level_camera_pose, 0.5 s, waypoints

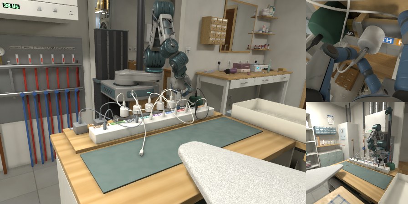R 178 279 1152, 20 77 61, -95 0 31, 8, tips 0 -13 157, 97 0 155, 0 14 157, -98 0 156. Base. Camera 1180, 1 28 96, 100 -4 0
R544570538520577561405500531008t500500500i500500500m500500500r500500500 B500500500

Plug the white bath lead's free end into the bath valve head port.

R544569536515588546405500531000t500507497m500489494
